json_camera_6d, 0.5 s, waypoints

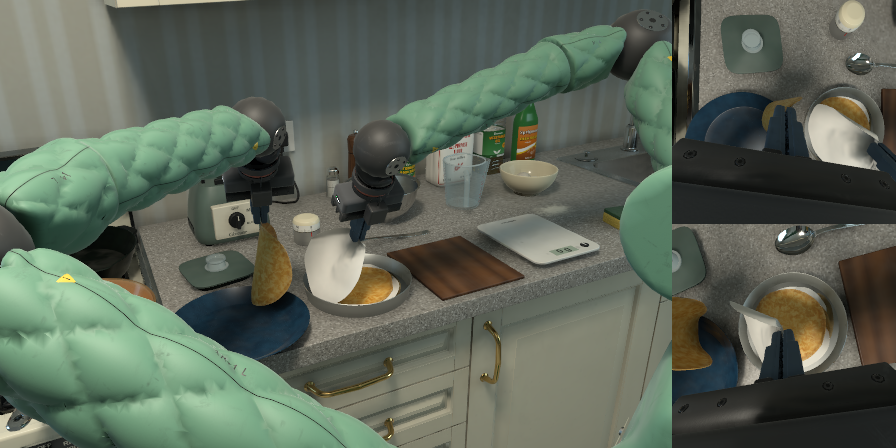R 39 17 1060, -15 64 76, 92 -19 34, 2. L -133 -15 1030, -7 61 79, 97 -13 19, 1. Base. Camera 561, -4 -92 -39
{"right": {"position": [0.039, 0.017, 1.060], "rotation": [-0.360, -0.747, 0.559, 0.921, -0.189, 0.340], "gripper": 0.002}, "left": {"position": [-0.133, -0.015, 1.030], "rotation": [-0.218, -0.779, 0.588, 0.973, -0.128, 0.191], "gripper": 0.001}, "base": [0.000, 0.000, 0.000]}

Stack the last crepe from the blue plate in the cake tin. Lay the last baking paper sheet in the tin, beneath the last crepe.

{"right": {"position": [0.072, 0.052, 1.101], "rotation": [-0.360, -0.746, 0.561, 0.921, -0.188, 0.341], "gripper": 0.004}, "left": {"position": [-0.132, -0.016, 1.030], "rotation": [-0.217, -0.778, 0.589, 0.973, -0.126, 0.191], "gripper": 0.004}, "base": [-0.001, 0.000, 0.000]}
